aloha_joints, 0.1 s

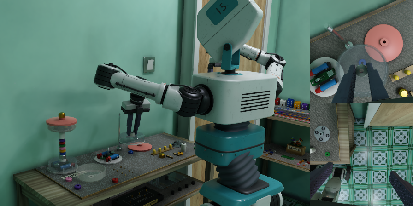R joints 121 58 -92 98 -70 111 -137, 420 -320 317, 0 0 -100, 0 -100 0, 128. L joints 110 45 -114 111 -94 68 -120, 494 187 125, 27 -4 -96, -12 -99 1, 25. Torso joints 363. Base. Camera -855 1059 621, 78 -58 -21, -59 -81 3
[1.923, 0.780, -1.985, 1.940, -1.632, 1.182, -2.095, 0.19, 2.112, 1.020, -1.610, 1.704, -1.217, 1.943, -2.395, 1.00, 0.363, 0.000, 0.000, 0.000]

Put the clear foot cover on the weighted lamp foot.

[1.969, 0.940, -2.013, 1.992, -1.626, 1.215, -2.168, 0.00, 2.111, 1.022, -1.611, 1.708, -1.219, 1.940, -2.394, 1.00, 0.364, 0.000, 0.000, 0.000]
